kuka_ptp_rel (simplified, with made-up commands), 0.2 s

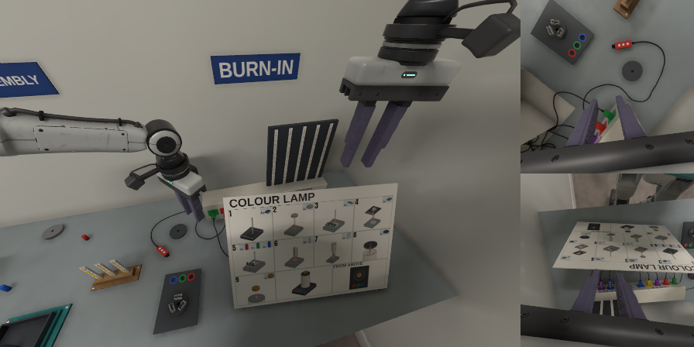R joints 133 39 -110 96 124 -95 53, 429 -190 357, -1 1 -100, -1 100 1, 32. L joints 110 38 -122 100 103 -69 21, 471 201 121, 0 0 -100, 55 83 0, 36. Torso joints 383. Base. Head 0 41. Camera 154 0 560, 75 0 -66, 0 -100 0

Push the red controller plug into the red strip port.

R: PTP_REL {A1 0.05, A2 0.00, A3 0.03, A4 -0.03, A5 0.04, A6 -0.07, A7 0.00}
L: PTP_REL {A1 0.70, A2 5.65, A3 -0.08, A4 4.24, A5 -2.23, A6 -1.42, A7 -22.29}
